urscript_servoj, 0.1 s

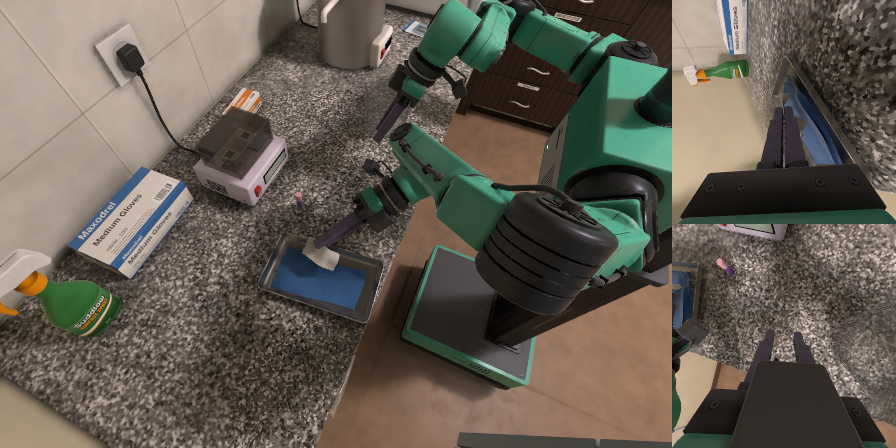R joints 92 26 -74 115 78 -90 78, 464 44 972, 34 23 -91, 20 -96 -17, 28. L joints -39 134 35 123 -124 87 30, 470 316 922, 58 64 -51, -34 -38 -86, 2. Torso joints 652. Camera 323 575 1485, 22 -47 -86, -91 -42 0
servoj([1.5976, 0.4451, -1.2944, 2.0085, 1.3700, -1.5737, 1.3695]) # right
rq_move(166) # right
servoj([-0.6857, 2.3443, 0.6156, 2.1471, -2.1721, 1.5133, 0.5270]) # left
rq_move(249) # left
set_torso([0.652])

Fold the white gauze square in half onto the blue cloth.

servoj([-0.7999, 2.3620, 0.6977, 2.0202, -2.1262, 1.6360, 0.5699]) # left
rq_move(253) # left
